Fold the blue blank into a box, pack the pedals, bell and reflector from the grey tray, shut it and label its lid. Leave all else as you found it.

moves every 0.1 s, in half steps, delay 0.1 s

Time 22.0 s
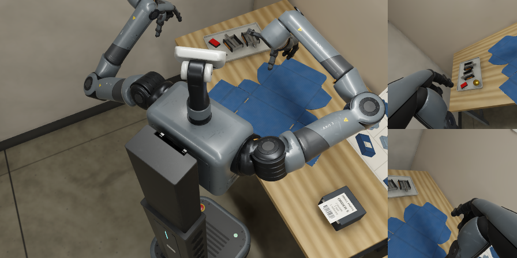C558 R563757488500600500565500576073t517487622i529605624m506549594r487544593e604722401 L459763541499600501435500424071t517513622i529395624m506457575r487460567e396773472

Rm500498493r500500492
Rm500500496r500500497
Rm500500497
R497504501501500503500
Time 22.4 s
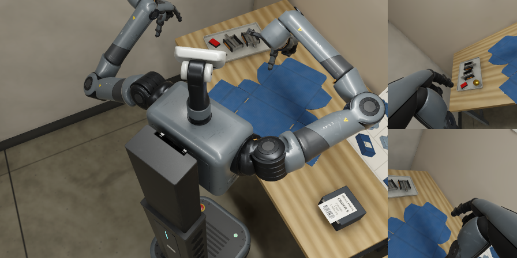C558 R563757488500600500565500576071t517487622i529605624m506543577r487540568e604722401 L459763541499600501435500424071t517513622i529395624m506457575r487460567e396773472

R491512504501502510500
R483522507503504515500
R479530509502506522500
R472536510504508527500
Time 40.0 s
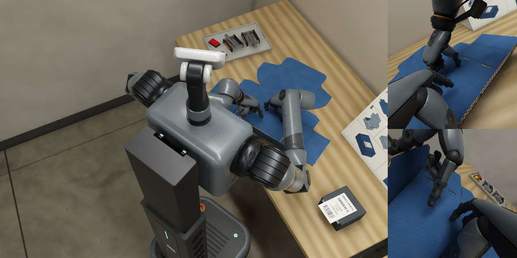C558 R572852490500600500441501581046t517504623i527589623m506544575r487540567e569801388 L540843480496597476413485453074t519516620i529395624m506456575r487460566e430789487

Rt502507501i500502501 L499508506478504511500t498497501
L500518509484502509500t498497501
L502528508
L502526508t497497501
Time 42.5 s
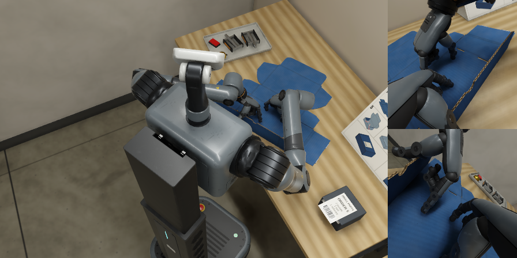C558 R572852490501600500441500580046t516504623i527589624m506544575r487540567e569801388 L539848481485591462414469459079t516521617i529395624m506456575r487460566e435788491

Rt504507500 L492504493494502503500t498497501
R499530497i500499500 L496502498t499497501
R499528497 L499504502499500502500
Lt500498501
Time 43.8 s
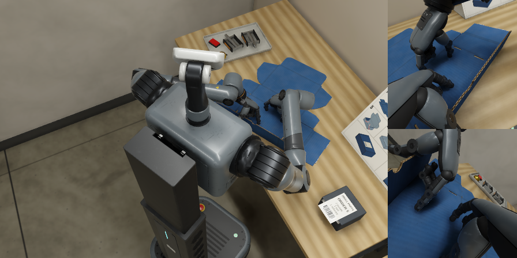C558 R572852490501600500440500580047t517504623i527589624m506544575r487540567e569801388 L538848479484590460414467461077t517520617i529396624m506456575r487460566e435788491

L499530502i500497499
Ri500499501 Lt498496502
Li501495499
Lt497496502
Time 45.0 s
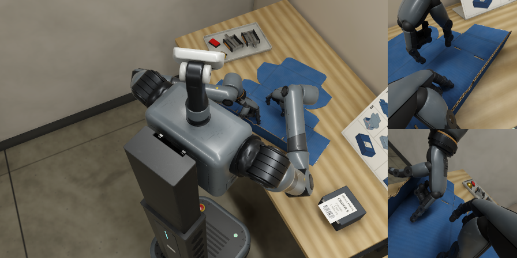C558 R572835488500600504441497581043t519507623i527588624m506544575r487540567e572801384 L538849479484590460414468461079t517522617i529396624m506456575r487460566e435788491

R521444461524514515500
R520454454527514517500t499499500
R519468444527516517500e455522419 Li501492497
R515480435527516517500e439520410
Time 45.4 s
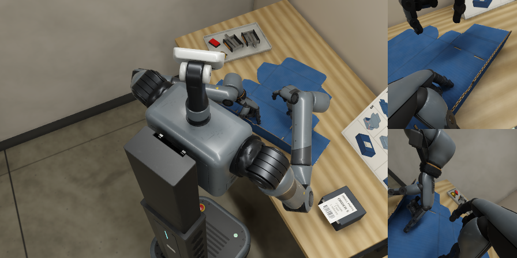C558 R575821480492597522450477584046t517504623i527589624m506544575r487540567e569804370 L538849479484590460414468461079t516521617i529395624m506456575r487460566e435788491

R509496421527516517500e427514399 L496528503
R504510409528516515500e414504390 Lt497495502i501491497
R499520402528514515500e404492391
R497528401525514516500e399480400
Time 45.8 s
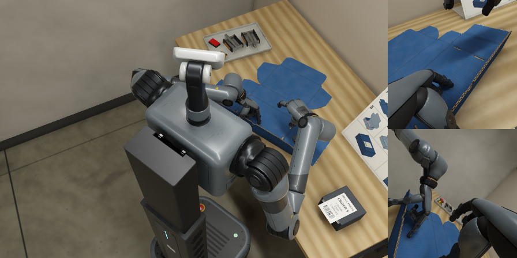C558 R576818463486589544464454581047t517503623i527589624m506544575r487540567e553807349 L538849479485590460414468460079t516521617i529395624m506456575r487460566e435788491

R497538405522514514500e403474418
R499550418520512513500e415476443 Li500496498
R504572454513506509500e451490481 Li500497499
R514586496506498506500e494508515 Li500498499
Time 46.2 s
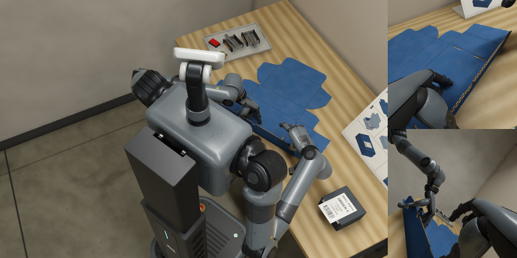C558 R574824443483577561477437574047t517503623i527589624m506544575r487540567e532802331 L538849479484590460414467461081t516521617i529391622m506456575r487460566e435788491

R528564536501486503500
R537532561497474501500 Li500499500
R534508568498468499500 L496530503i500501500
R518502567498466499500
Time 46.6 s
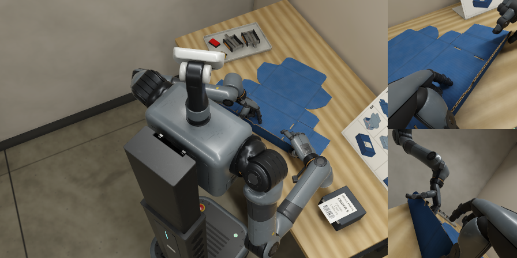C558 R578836447476575562472434570047t517503623i527589624m506544575r487540567e540805339 L538849479484590460414468461081t516521617i529391622m506456575r487460566e435788491

R500502564498464499500
R485502562496464498500 Li500499500
R471502557496464498500 Lt498494502i500499500
R459502551496464498500
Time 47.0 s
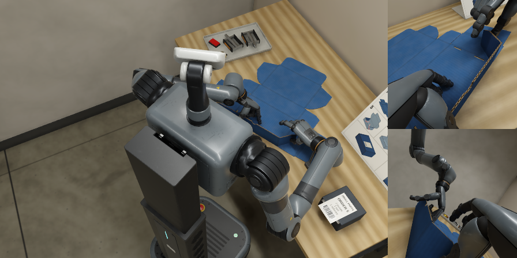C558 R579836459461576553455435561048t517503623i527589624m506544575r487540567e558807353 L539849479484590460414467461081t515522617i529394623m506456575r487460566e435788491

R443502542496470498500t501502500 Li500501500
R430504533496478495500t501502499
R425504516496486495500 Lt499494503
R433502502
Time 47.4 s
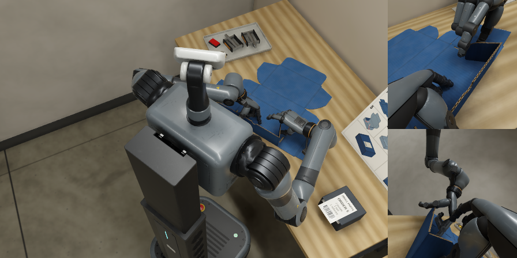C558 R567837467453578541441438551047t517503623i527589624m506544575r487540567e563806363 L539849480484590460414467461081t515523616i529394623m506456575r487460566e435788491

R460502499
R492500502
R531490505
R560478507501502503500 Lt498494502
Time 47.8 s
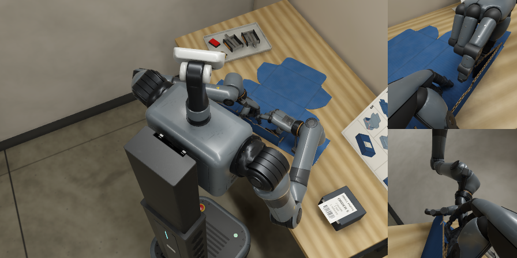C558 R557837467453579539439439550046t517504622i527589624m506544575r487540567e559807361 L539849480484590460414468461081t516523617i529395624m506456575r487460566e435788491

R568466500503508504500t500500501
R562458490503512504500
R555452482501516503500t500500501 Li500500501
R549454481501516503500
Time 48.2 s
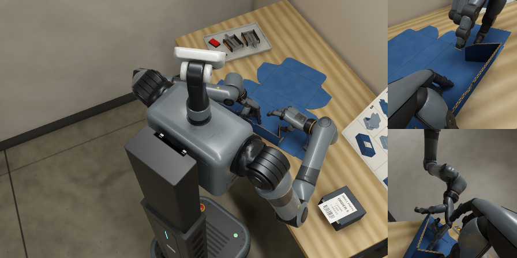C558 R570829467453578543442437552046t517504622i527589624m506544575r487540567e564806361 L539849480484590460414467461082t516524616i529395624m506456575r487460566e435788491

R531474489501510503500
R513494500
R504502505 Li500502501
Li500502501
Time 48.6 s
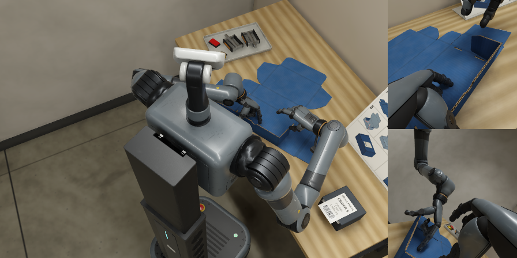C558 R576822463456577547447436555046t517504623i527589624m506544575r487540567e564805357 L539849480485591460414468461081t516522616i529393623m506456575r487460566e435788491

Li500502501
Li500503501
R503504506
R506506510 Lt497494502
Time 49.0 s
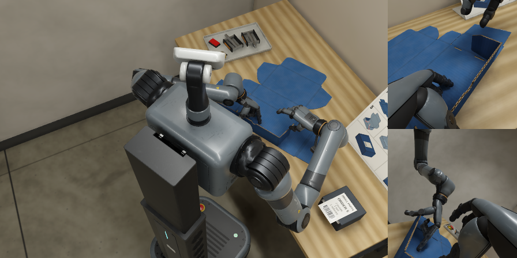C558 R576822463456577547447436555046t517504623i527589624m506544575r487540567e564805357 L539849480485590460414468461081t516522617i529394623m506456575r487460566e435788491

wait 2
R503504504 Li500503501
hold
Li500504501
hold
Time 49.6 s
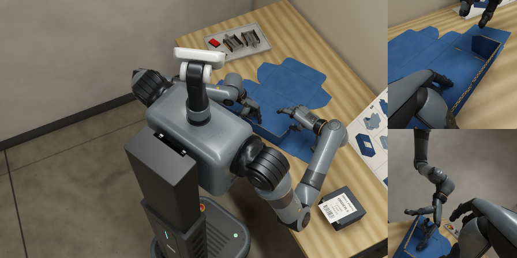C558 R576823464456577547447436555046t517504623i527589624m506544575r487540567e565805358 L539849480485590460414468461081t516522616i529394623m506456575r487460566e435788491

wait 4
Li499505501
Lt498494503i499507502
Li499508502
Li499510503
Lt499496502i499511503
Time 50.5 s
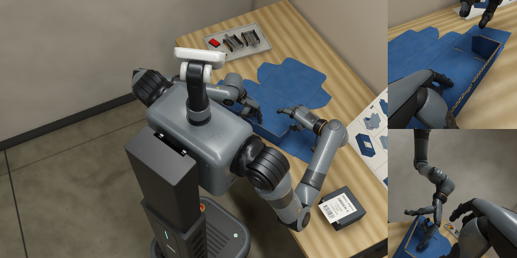C558 R577823464456577547447436555046t517504623i527589624m506544575r487540567e565805358 L539849480485591460414468461079t516521617i529395623m506456575r487460566e435788491

Li499512503
Li499513503
Li499514503
Li499514503
hold
L488530496
hold
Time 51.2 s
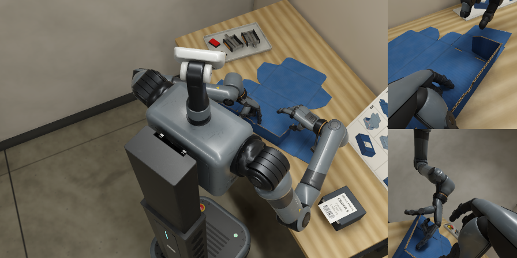C558 R577823464456577547447436555046t517504623i527589624m506544575r487540567e565805358 L539849480485591460414469460078t516523617i528400625m506456575r487460566e435788491

Lt499494502
Lt499495502
hold
Lt499494503
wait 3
Lt498495501
R511502506496500495500t500503496i500495493
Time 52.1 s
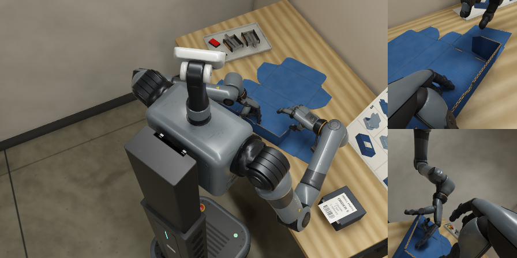C558 R577823464456577546447436555046t517504623i527589624m506544575r487540567e565805358 L539849480485591460414469460076t516522618i528402625m506456575r487460566e435788491

R529506513487498486500t500509488i499489486
R544508519478496477500t500512491i499492495
R550508520475494475500t500513498i499490500m500500498r500501498
R550508520475494475500t500499498i500499496m500499500r500501500
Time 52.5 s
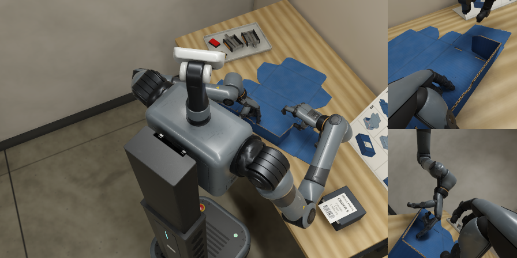C558 R582824466462584539441446560033t517512614i527579614m506544575r487540567e571803361 L539848480485590460414468461077t516523616i528404626m506456575r487460566e435788491

R550508520477496476500t500501498i500499498
R550512520477496476500t501509497i500492497m500500498r500500499
R550518520478494477500t500499496i500502496m500501500r500499500
R551528523482494479500t500501500i500498498
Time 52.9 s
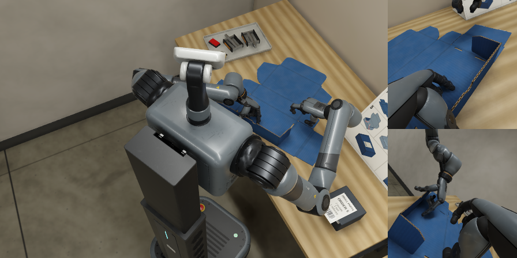C558 R593826468477595522431468565026t517517613i526576614m506543574r487541566e581796369 L539848480485590460414468461076t516523616i528404626m506456575r487460566e435788491

R552544526486496483500t501508498i500491496m500500498r500500498 Lt499494503
R554560527491496491500t500497497i500503498m500500501r500500501
R553576529498496499500
R545584526503496504500 Lt499495502
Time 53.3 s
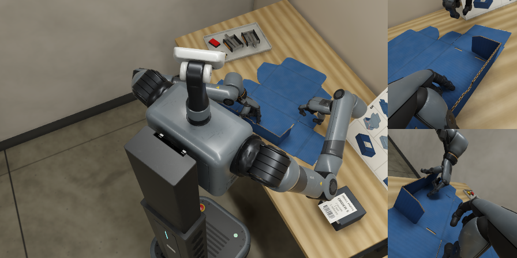C558 R604834472487599511426483565017t518523611i526569610m506544573r487540565e587791379 L539849480485590460414468461075t516522617i528404626m506456575r487460566e435788491

R534586521m500500501
R523568512502498501500 Li500505501
R511536506t500499500
hold
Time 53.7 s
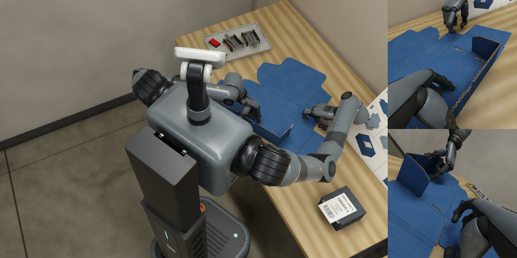C558 R612851476485598512424481563029t517515608i527578609m506544575r487540567e587787392 L539849480485590460414468461075t516522617i528405626m506456575r487460566e435788491

hold
Li500504501
R504504502
hold
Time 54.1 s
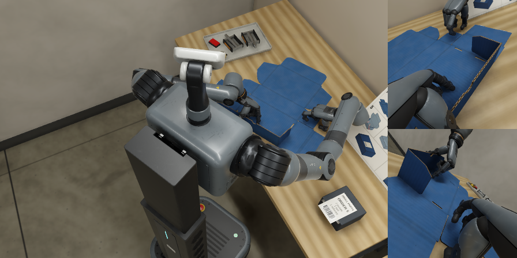C558 R612852476485598512424481563030t517515608i527578609m506544575r487540567e587787393 L539849480485591460414468461075t516521617i528404626m506456575r487460566e435788491

R503504504 Li500503500
R501508503 Li500502500
R501512503
R501512503 Li500502500
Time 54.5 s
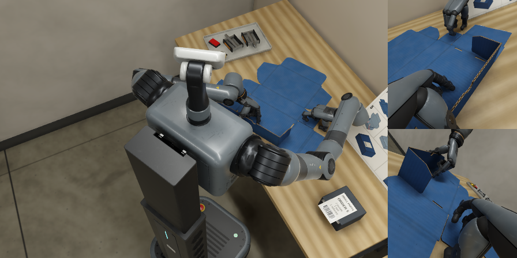C558 R612853476485598512424481563030t517515608i527578609m506544575r487540567e587787393 L539849480485591460414468461075t516521617i528404626m506456575r487460566e435788491

R503510504 Li500502500
R503512504
R503514504
R503502504
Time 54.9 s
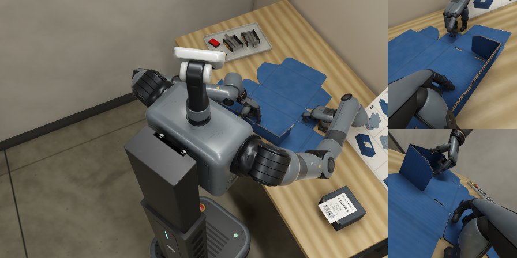C558 R612854476485598512424481563030t517515608i527578609m506544575r487540567e586786394 L539849480485590460414468461075t516521617i528403625m506456575r487460566e435788491

R501502503 Li500503501
Li499504501
hold
hold
Lt498495502i499504501
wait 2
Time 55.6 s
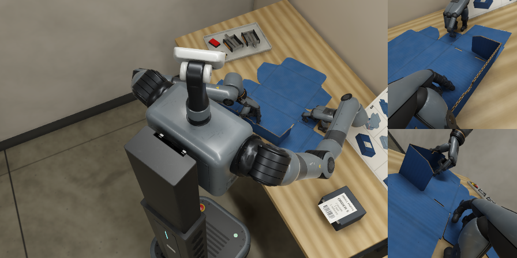C558 R612854476485598512424481563030t517515608i527578609m506544575r487540567e586786394 L539849480485591460414468460075t516521617i528404626m506456575r487460566e435788491

R500504504
R496504507500498500500
R495502509
R495502509
R495504509 Li500503501
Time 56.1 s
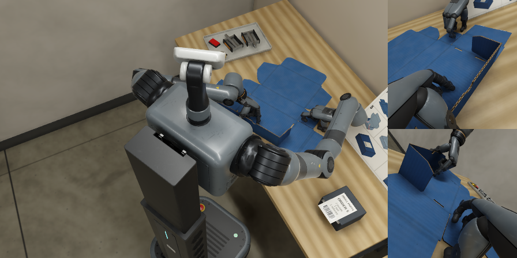C558 R611854477485598512424481562030t517515608i527578609m506544575r487540567e586786395 L539849480485591460414468460074t516521617i528404626m506456575r487460566e435788491

R493504508 Li500502500
R493504508
R495504509 Li500501500
R495502509
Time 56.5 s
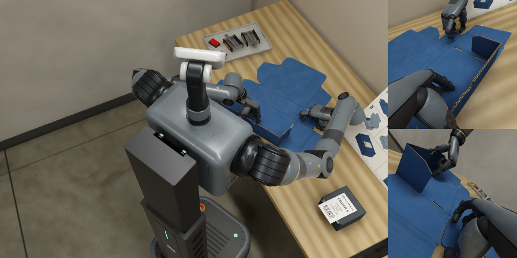C558 R609854478485598512424481562030t517515608i527578609m506544575r487540567e586787395 L539849480485591460414468460075t516521617i528404626m506456575r487460566e435788491

R495502509
R503504504
Li500501500
hold
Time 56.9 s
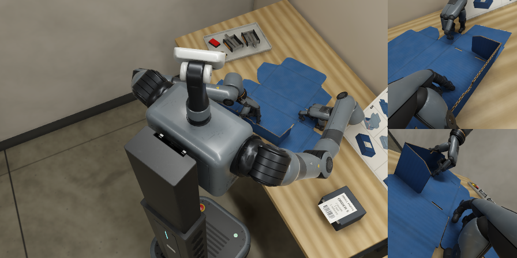C558 R609854479485598512424481562031t517514608i527578609m506544575r487540567e585787395 L539849480485591460414468460075t516521617i528404626m506456575r487460566e435788491

Li500501500
Rt500501499 Li500501500
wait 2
R497502505
R493502510t499501500
R492502511
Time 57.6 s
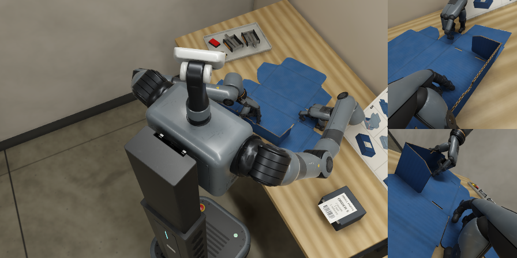C558 R609854479485598512424481562030t517514608i527578609m506544575r487540567e585787395 L539849480485591460414468460075t516521617i528404626m506456575r487460566e435788491

R493498510
R493494510
R494488511 Li500502501
R494484511t500503498
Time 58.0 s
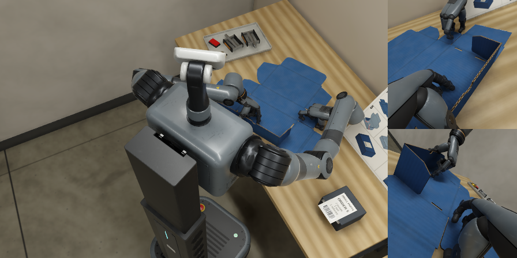C558 R609853479486598512424481562032t517513609i527578609m506544575r487540567e585787394 L539849480485591460414468460075t516521617i528404626m506456575r487460566e435788491

R493480510
R492480511
R488480514t500504498 Li500501500
R485478515 Li500500499
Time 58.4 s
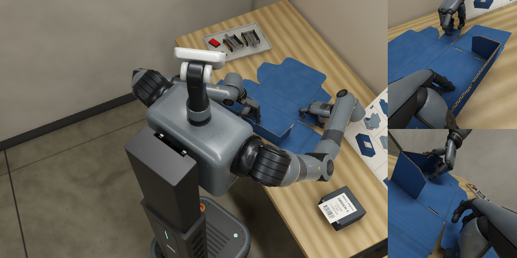C558 R608849479486598512424481562031t517513608i527578609m506544575r487540567e586788393 L539849480485591460414468460074t516521617i528404626m506456575r487460566e435788491

R484478517t500504498 Li500499500
R484482517 Li500499500
R483486518 Li500499500
R484492517
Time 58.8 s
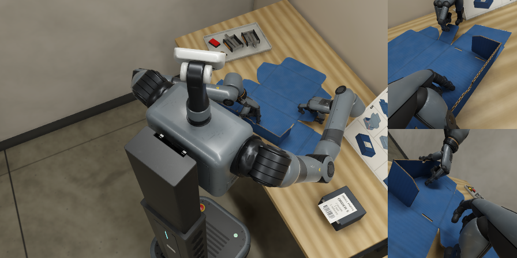C558 R606843481486598512424481562029t517516608i527578609m506544575r487540567e586788391 L539849480485591461414468460075t516521617i528404626m506456575r487460566e435788491

Li500498499
Li500498499
Rt501500499 Li500498499
Rt501499500
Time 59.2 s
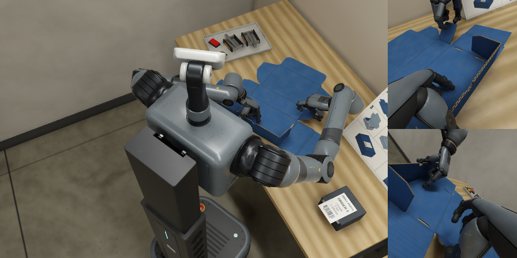C558 R605841482486598512424482562028t517517607i527578609m506544575r487540567e586788391 L539849480485591461414468460075t516521617i528403626m506456575r487460566e435788491

hold
R497512505 Lt499496502i500499500
R512514495t500499500 Li500500501
R526520482 Li500501501
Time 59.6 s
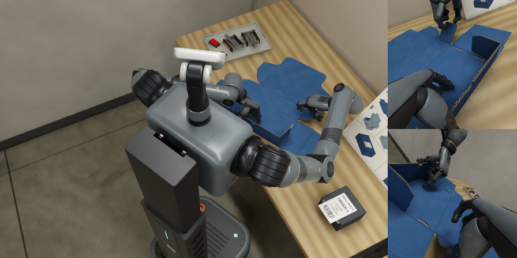C558 R605841482486598512424481562029t517515608i527578609m506544575r487540567e586788391 L539849480485591461414468460075t516521617i528403625m506456575r487460566e435788491

R535530478499500502500 Li500501500
R534544480 Lt498496501
R520554488
R505554498 L492530498
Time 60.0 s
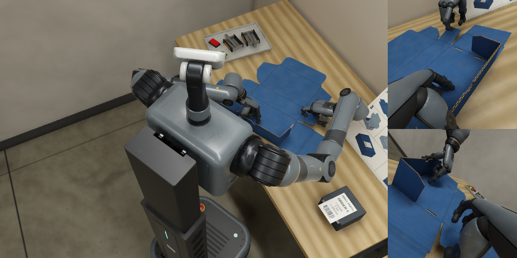C558 R611847477485598512424481562029t517515608i527578609m506544575r487540567e587787392 L539849480485591460414469460075t517521617i528403626m506456575r487460566e435788491

R488534514
R477510526
R472494530500502500500 Li500502500
R475484530500506500500 Li500502501
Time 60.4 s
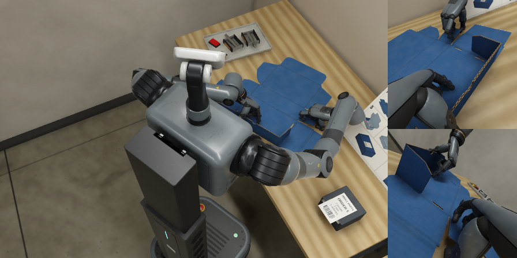C558 R608854479485598512424481562029t517515608i527578609m506544575r487540567e585787395 L539849480485590460414468460076t516522616i528403625m506456575r487460566e435788491

R479468534501514503500 Li500503501
R483456536503524504500
R483458536504530505500 Lt498495502i500503501
R481466535508532507500
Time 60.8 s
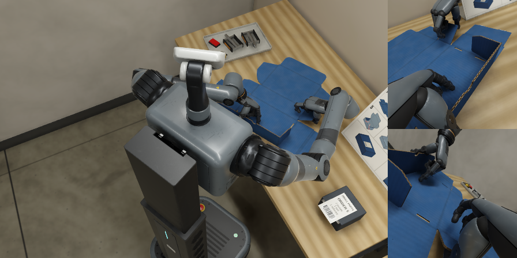C558 R603847486485598514431479569030t518515608i527578609m506544575r487540567e583790393 L539849480485590460414468460075t516522617i528404626m506456575r487460566e435788491

R478476536513532509500
R476482537515530510500t499499500 Lt498495502i500502500
R476488537517526511500 Li500501500
R474496536520526513500
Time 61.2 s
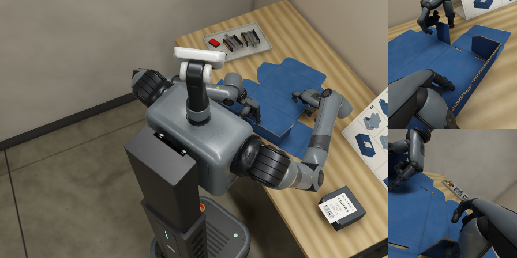C558 R599841493484595526450470581030t517515608i527578609m506544575r487540567e578796387 L539849480485591460414468460074t516521617i528404626m506456575r487460566e435788491

R470506538521526511500 Li500501500
R466516541522524510500 Li500500499
R465532540520516509500t501501500e467516503
R468544535515508506500e480506507
